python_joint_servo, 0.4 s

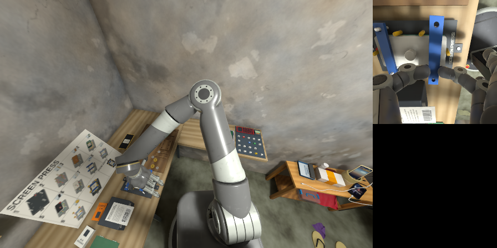R joints -6 53 70 126 -85 63 -149, 251 382 79, 1 2 -100, -33 -94 -2, 12, tips 0 -20 158, 30 95 176, 0 15 160, -30 97 176. Torso joints 763. Base. Camera 19 153 831, 67 -3 -74, -5 -100 0
arm.servo_j([-0.101, 0.923, 1.217, 2.207, -1.477, 1.101, -2.608])
arm.gripper.move(0.012)
arm.move_thumb(0.000, -0.020, 0.158)
arm.move_index(0.030, 0.095, 0.176)
arm.move_middle(0.000, 0.015, 0.160)
arm.move_ring(-0.030, 0.097, 0.176)
torso.move(0.763)
base.move(0.000, 0.000, 0.000)

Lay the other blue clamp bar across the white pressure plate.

arm.servo_j([-0.131, 0.937, 1.197, 2.213, -1.499, 1.085, -2.619])
arm.gripper.move(0.000)
arm.move_thumb(0.000, -0.013, 0.154)
arm.move_middle(0.000, 0.006, 0.155)
